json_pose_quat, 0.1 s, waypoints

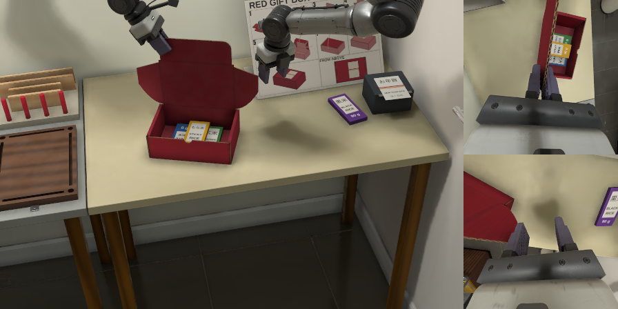R 219 -187 185, 13 11 -98, 62 -79 0, 48. L 197 107 267, -2 -53 -85, -100 4 0, 8. Base. Camera -1354 -324 1216, 76 13 -64, 14 -99 -3
{"right": {"position": [0.219, -0.187, 0.185], "rotation": [0.029, -0.942, -0.325, -0.082], "gripper": 0.048}, "left": {"position": [0.197, 0.107, 0.267], "rotation": [0.197, 0.667, -0.693, 0.191], "gripper": 0.008}, "base": [0.000, 0.000, 0.000]}

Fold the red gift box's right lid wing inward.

{"right": {"position": [0.219, -0.188, 0.185], "rotation": [0.030, -0.941, -0.328, -0.082]}, "left": {"position": [0.197, 0.107, 0.268], "gripper": 0.000}}
